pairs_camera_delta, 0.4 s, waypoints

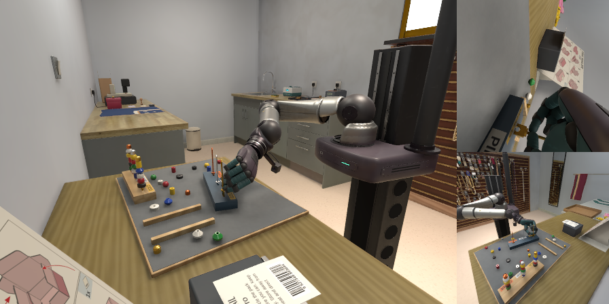R -19 95 632, -84 55 -3, 21 26 -94, 0, tips 17 36 106, 19 50 108, 7 44 67, -10 42 59, -22 40 54. Base. Camera 334, -2 -96 -30

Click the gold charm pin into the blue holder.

position x=+1 y=+11 z=+4 rotation rx=+0.1 ry=+0.1 rz=-0.1 thumb thumb_x=+1 thumb_y=+3 thumb_z=-1 index index_x=+1 index_y=-4 index_z=-2 middle middle_x=+0 middle_y=+0 middle_z=+0 ring ring_x=+0 ring_y=+0 ring_z=+0 little little_x=+0 little_y=+0 little_z=+0 | base forward=+0 left=+0 turn_left=+0.0
